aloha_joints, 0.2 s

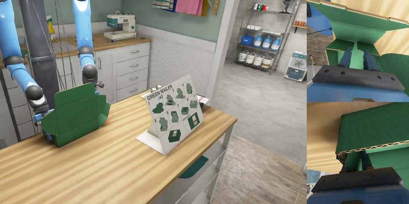R joints 5 -10 96 5 -54 -9, 486 -239 34, 55 2 -84, -3 100 0, 24. L joints -29 13 85 4 -91 -59, 470 -19 80, 6 -11 -99, 100 3 6, 37. Torso joints 818. Base. Camera 1361 -560 711, -56 67 -48, 74 67 8
[-0.504, 0.221, 1.476, 0.067, -1.596, -1.030, 0.39, 0.091, -0.170, 1.674, 0.083, -0.935, -0.152, 0.25, 0.818, 0.000, 0.000, 0.000]

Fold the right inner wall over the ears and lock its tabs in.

[-0.498, 0.233, 1.411, 0.076, -1.566, -1.039, 0.42, 0.105, -0.161, 1.671, 0.093, -0.946, -0.165, 0.18, 0.817, 0.000, 0.000, 0.000]
